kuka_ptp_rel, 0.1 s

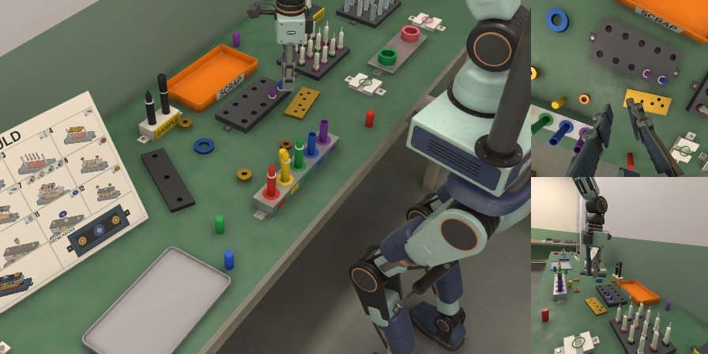R joints -11 26 13 114 -8 40 -17, 435 163 130, -1 1 -100, 71 -70 -1, 27. Torso joints 373. Base. Camera -388 1126 1051, 48 -52 -70, -73 -68 1

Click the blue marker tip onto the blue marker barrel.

PTP_REL {A1 1.93, A2 2.12, A3 -0.44, A4 -2.39, A5 -0.18, A6 0.30, A7 -2.42}
